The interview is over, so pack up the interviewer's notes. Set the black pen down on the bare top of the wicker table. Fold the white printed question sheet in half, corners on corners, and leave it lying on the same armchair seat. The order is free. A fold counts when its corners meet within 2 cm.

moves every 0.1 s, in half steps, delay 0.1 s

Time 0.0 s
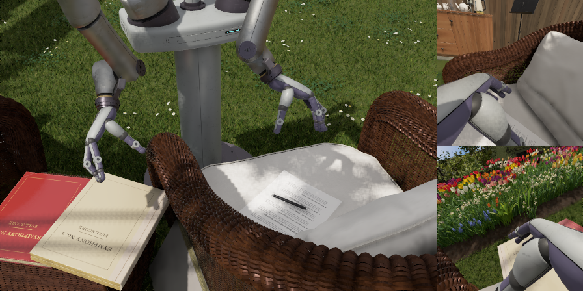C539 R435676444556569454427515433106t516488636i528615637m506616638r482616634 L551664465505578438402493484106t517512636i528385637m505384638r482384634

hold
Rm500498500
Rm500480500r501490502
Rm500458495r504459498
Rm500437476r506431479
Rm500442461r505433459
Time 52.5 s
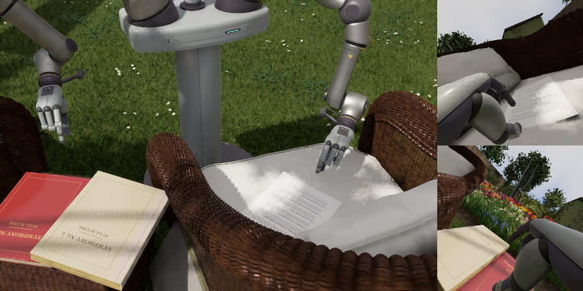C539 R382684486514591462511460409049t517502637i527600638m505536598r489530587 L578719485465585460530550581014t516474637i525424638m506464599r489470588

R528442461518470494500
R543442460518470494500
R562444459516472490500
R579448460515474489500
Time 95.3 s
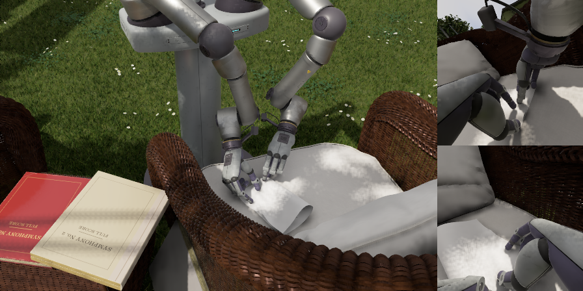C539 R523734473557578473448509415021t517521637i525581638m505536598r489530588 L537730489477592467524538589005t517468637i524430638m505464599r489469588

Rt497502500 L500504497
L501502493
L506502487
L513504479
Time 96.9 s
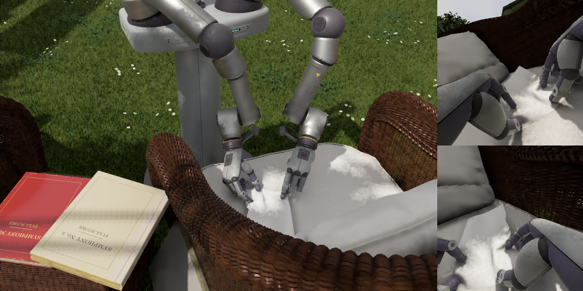C539 R523734473556578472447508416020t518522637i525582638m506536598r489530588 L550730469476592468524537590005t519468637i524429639m505464599r489469588

L530500462t492499499
L524502466i500500499
Rt495499500i500500501 L529502464t495499500
L524504466t499500500
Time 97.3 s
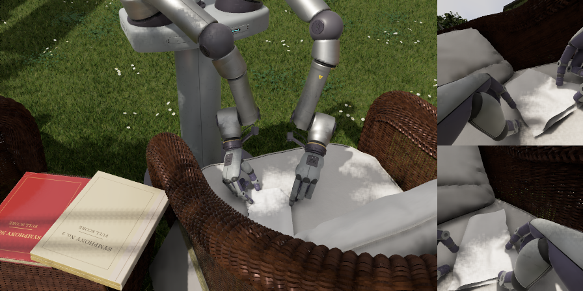C539 R523734473557578472447508415021t516521636i525582638m505536598r489530588 L556730461477592468524538590004t513467636i524430638m506464599r489469588

L526500464t499499500
Rt496499500i500500499 L528502461
L530500460t491492498
L531498458t485487497
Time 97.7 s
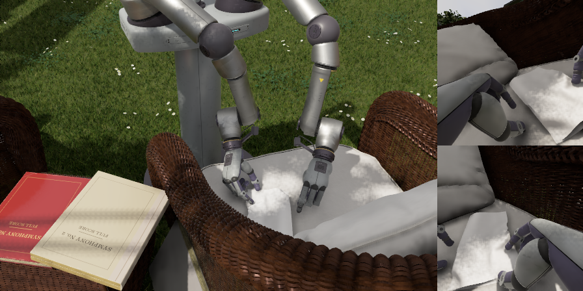C539 R523734473557578472447508415021t516521636i525581639m506536598r489530588 L560731455476592469524536590014t525477638i524430638m505464599r489469588

L528498461t480482496
L523500470t479481495
Rt497499501 L508500488t497495499
Ri500499501 L504500495t503502501
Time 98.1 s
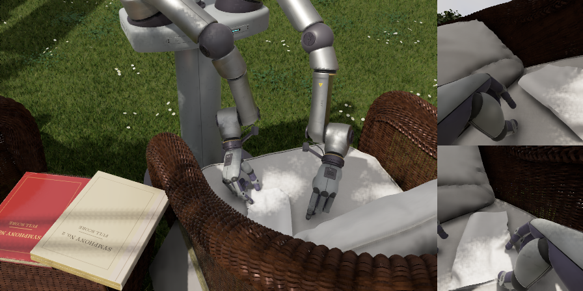C539 R523734473557578473447509415021t516521637i525582638m505536598r489530588 L565730448477592469524537590002t510464635i524430638m506463599r489469588

Lt504503501
Rt497499500 Lt504502501
Lt504502501
hold
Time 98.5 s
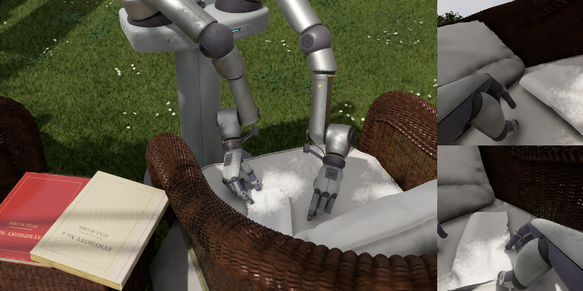C539 R523734473557578473447509415021t516521637i525581638m506536598r489530588 L566730447477592467524538590004t513467636i524430638m505463599r489469588

Rt498499500 L498498499
Rt498499499 L496490499
L490478496
L475466492500498500500
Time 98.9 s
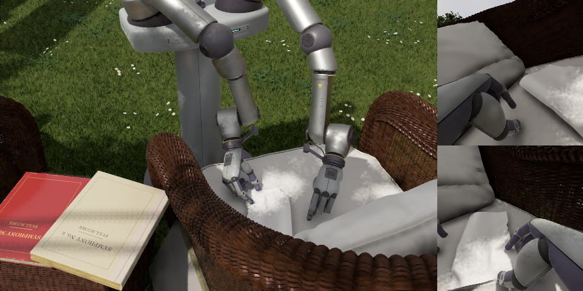C539 R523734473557578473447508415021t516521637i525581639m505536598r489530588 L565729447477592467524538589005t517468637i524430638m505463599r489469588

L459460489500494500500
Rt498500500i500499499 L444472488500488500500
L435490489500484500500
L440510490501486498500
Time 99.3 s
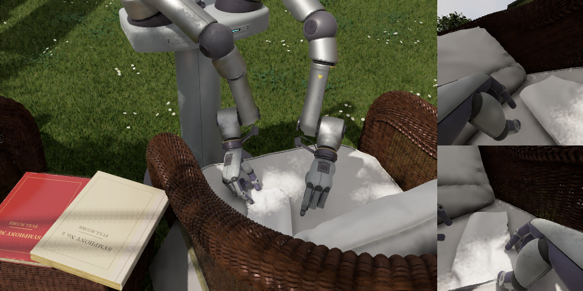C539 R523734473557578472447508415021t516521637i525581638m506536598r489530588 L557722445479591465519539590005t517468637i524430638m506463599r489469588

L448524492501488498500
L470532495500492500500
L489538498
Rt498500500 L500530500
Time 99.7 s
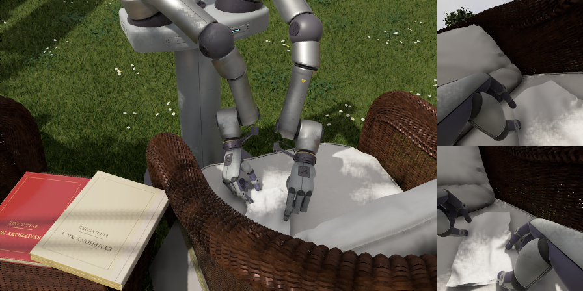C539 R523734473557578473447508415021t516521637i525581638m506536598r489530588 L547726443482591464511538592005t517468637i524430638m506463599r489469588

R499504504 L500518500t500499500
R499496504 L502510501
R497482503i500499501
R494462500 Lt500501500
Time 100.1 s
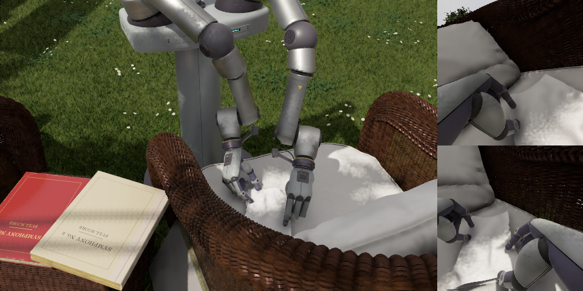C539 R522734474556578473447509415021t516521637i525581638m506536598r489530588 L547730443482591464511538592004t516467637i524430638m506463599r489469588

R487442499t501500500
R465436501 Lt500502500
R445434500t502500500
R439442500 Lt501503501
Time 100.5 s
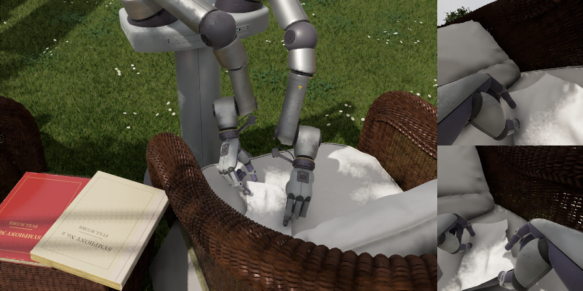C539 R520725474556578473448508415021t515521637i525580639m505536598r489530588 L547730443482591464511538592003t516466636i524430638m505463599r489469588

R446452501
R462466501
R479480500 Lt501503501
R490492499
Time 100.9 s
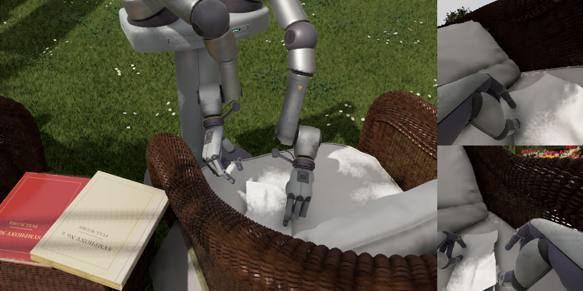C539 R508713474556578473448509415021t516521637i525580639m506536598r489530588 L547730443482591464511539592004t516467637i524430638m505463599r489469588

Lt501504501
R500500500
hold
L499502502
L499502507502496501500
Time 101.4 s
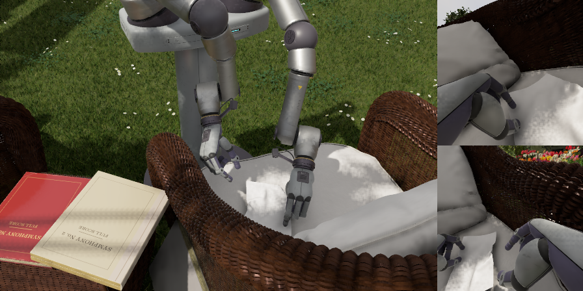C539 R506711474556578473448509415021t516521637i525580639m505536598r489530588 L547730443482591464511539592004t517467637i524430638m505463599r489469588

L500502516502492501500
L502502525500490500500t500504500
L505502531500486500500
L507502535500484500500t500505501
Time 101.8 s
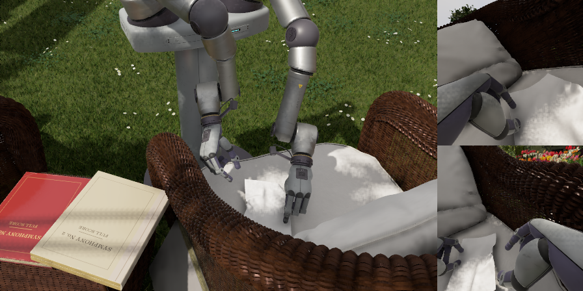C539 R506711474556578473448509415021t516521637i525580639m505536598r489530588 L548730447484591463505539592004t517467636i524430638m506463599r489469588

L507502535501484498500t499505501
L507502535501486498500
L504502535500486500500
L504502535502484501500t499506501
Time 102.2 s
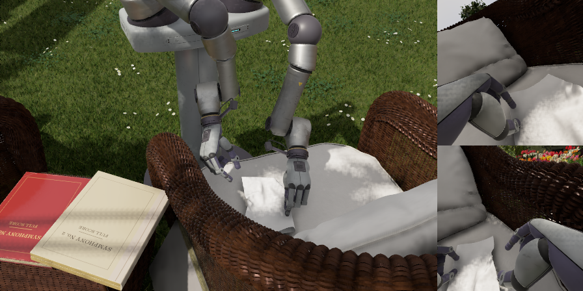C539 R506711474556578473448509415021t516521637i525580639m505536598r489530588 L549730454489591461495539592004t517467636i524430638m506463599r489469588

L504502535502484501500
L505502534501484498500t499506501
L505502534501486498500
L504502530502488501500t498506501
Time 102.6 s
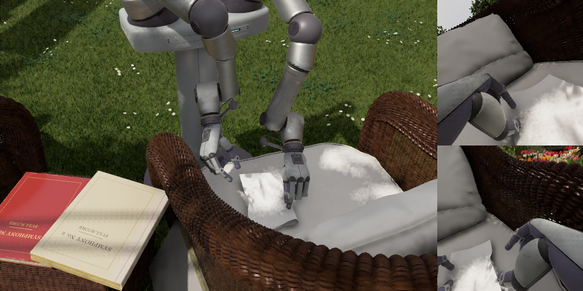C539 R506711474556578473448509415021t516521637i525580639m505536598r489530588 L550730461493591460484539591005t517467636i524430638m506463599r489469588

L503502521500490500500
L501502511
hold
hold
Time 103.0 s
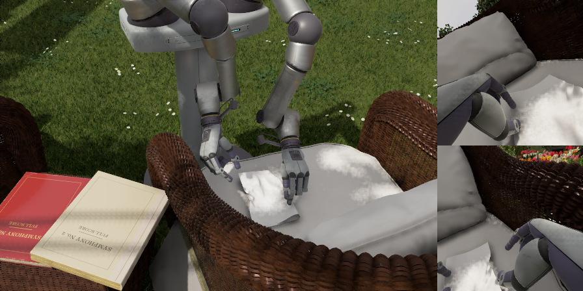C539 R506711474556578473448509415021t516521637i525580639m506536598r489530588 L551730464495591459479539590005t517468637i524430638m506463599r489469588

hold
L500492503t498506502
L500480500
L506472481
L512476465t500497499
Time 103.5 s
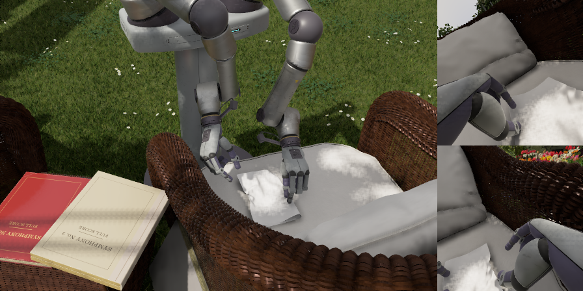C539 R506711474556578473448509415021t516521637i525580639m506536598r489530588 L551728464495591460479538590010t515473638i524430638m505463599r489469588

L513496464t501495499
L509520471t501495499
L505530485
L501524496
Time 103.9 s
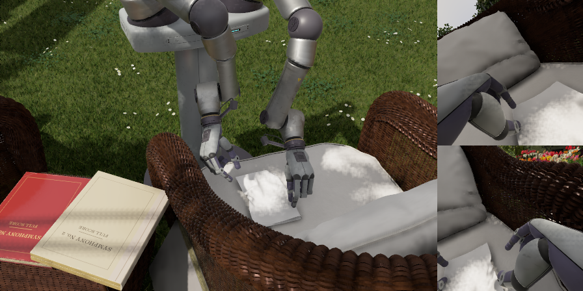C539 R506711474556578473448509415021t516521637i525580639m506536598r489530588 L553727457495592460479538590006t516469637i524430638m506463599r489469588

L500514500
hold
L500492500t501501500
L500480497
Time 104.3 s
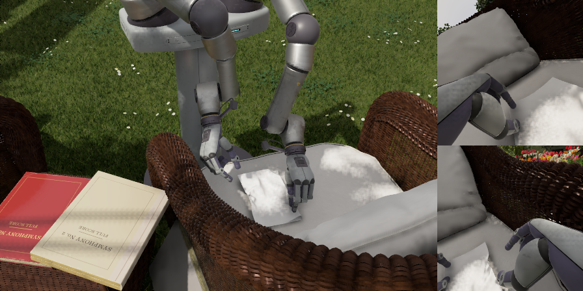C539 R506711474556578473448509415021t516521637i525580639m506536598r489530588 L554730457495591460479538590004t516467637i524430638m506463599r489469588

L503472481
L508474467
L509496465
L507520474
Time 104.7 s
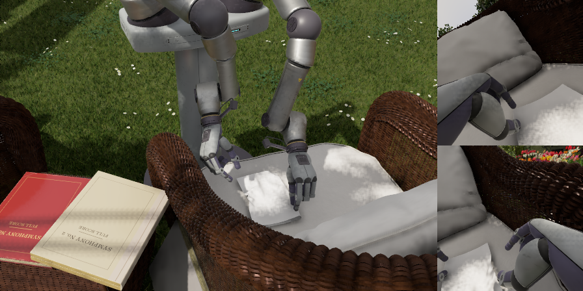C539 R506711474556578473448509415021t516521637i525580639m505536598r489530588 L554726454495591460479539590005t517468637i524430638m505463599r489469588

L503530487
L501526496
L500516500
L499504502
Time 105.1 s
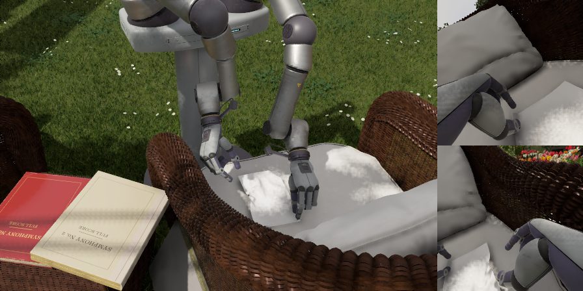C539 R506711474556578473448509415021t516521637i525580639m505536598r489530588 L555729449495591460479538590005t517467637i524430638m505463599r489469588

L499492502
L500482497
L502472483
L506472471
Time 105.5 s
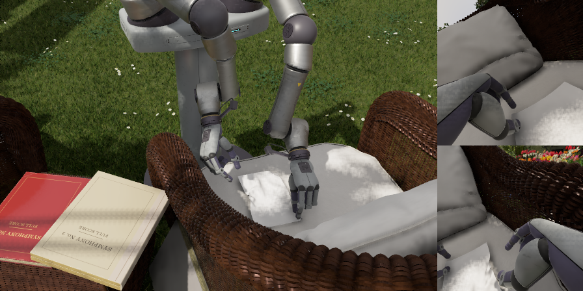C539 R506711474556578473448509415021t516521637i525580639m505536598r489530588 L555728449495591460479538590005t517468637i524430638m505463599r489469588

L508496470
L507520477
L502530489
L501524498
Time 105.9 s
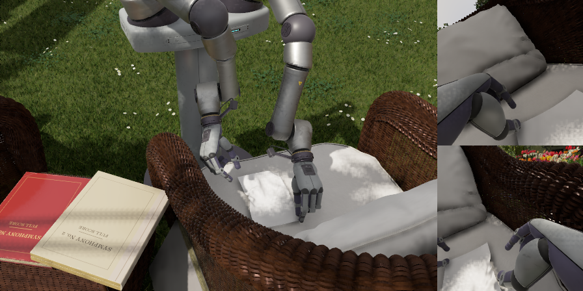C539 R506711474556578473448509415021t516521637i525580639m505536598r489530588 L557727443495592460479538590005t517468637i524430638m506463599r489469588

L500514500500500500500
hold
L500494500t499501500
L499482502
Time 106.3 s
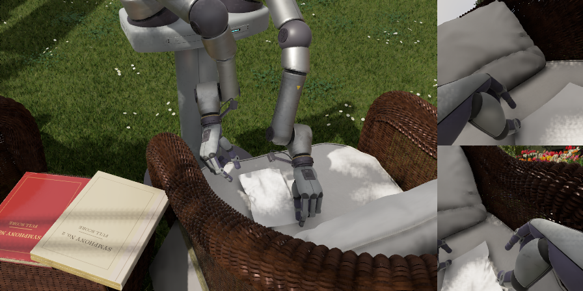C539 R506711474556578473448509415021t516521637i525580639m506536598r489530588 L557730443495592460479538590004t517467637i524430638m505463599r489469588

L500466500
L500452500
L500456500
L500472500
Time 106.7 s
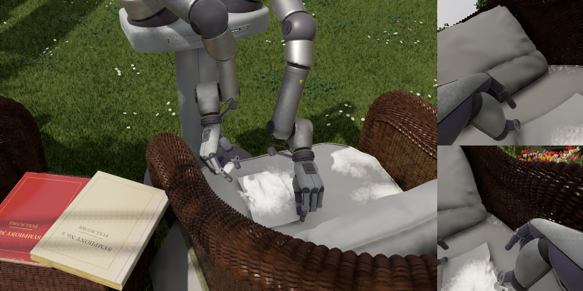C539 R506711474556578473448509415021t516521637i525580639m506536598r489530588 L557725443495591460479538590005t516468637i524430638m505463599r489469588

L500488500
L500496500
hold
hold
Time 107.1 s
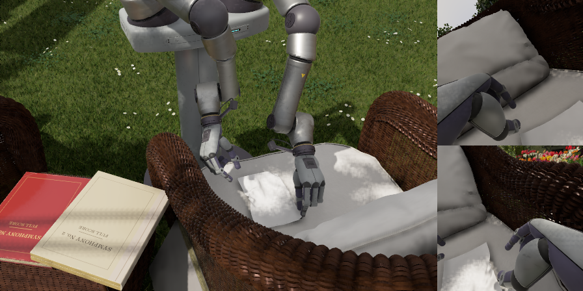C539 R506711474556578473448509415021t516521637i525580639m506536598r489530588 L557719443495592460479538590005t516468637i524430638m505463599r489469588

R503502497499496502500t500496500i500505499 L499500507500504500500
R508506494500492503500t500490500i501511499 L496500517500510500500
R518512489500484506500t500485500i501515500 L489498531500518500500
R526516483501478508500 L483496544500528500500
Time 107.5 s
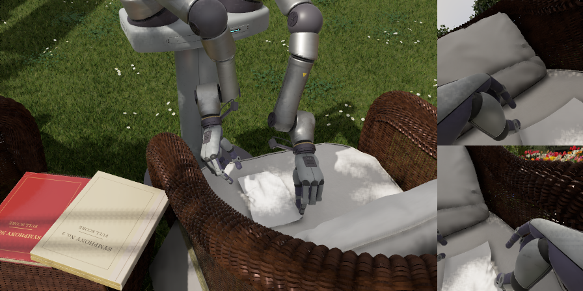C539 R507712473556579475450508414027t516517637i526585638m506536598r489530588 L556720445494592460482538591005t516468637i524430638m505463599r489469588

R530518481502474510500 L481498555500534500500
R531518479502472510500 L479498561499536502500
R530518481501472511500 L479498558500536503500
R530518481501472511500 L482498551502532501500
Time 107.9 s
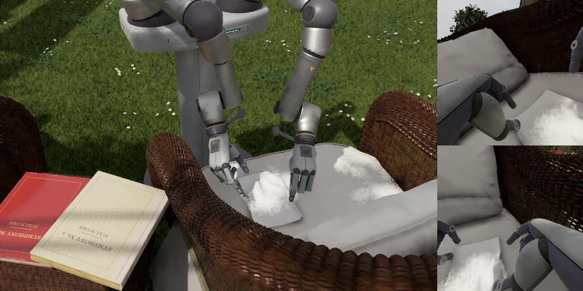C539 R514717469554583487469506405044t517506637i527596638m506536598r489530588 L551719458484592463506538592005t516468637i524430638m505463599r489469588

R533518481502470510500 L489498538500522500500
R530522481502472510500 L493498523499514502500
R523536486503478508500 L495500512500508503500
R518550492502486507500
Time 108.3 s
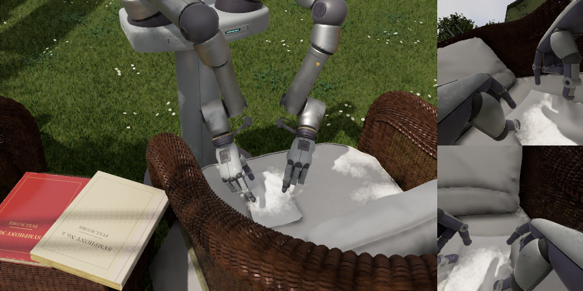C539 R520721466549587498487505401044t517505637i527596638m506536598r489530588 L548718465479592465520538590005t516468637i524430638m506463599r489469588

R510552495500492503500
R501548498
R498536499
R500520500
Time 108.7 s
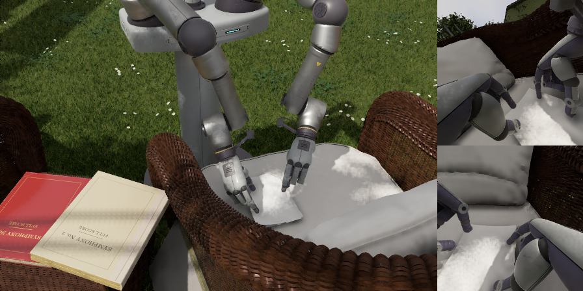C539 R522733465547588503494506400044t517505637i527596638m506536598r489530588 L548718465478591466520538590005t516468637i524430638m506463599r489469588

R500508500
hold
R503504503
R507504504
R512504505t500501501
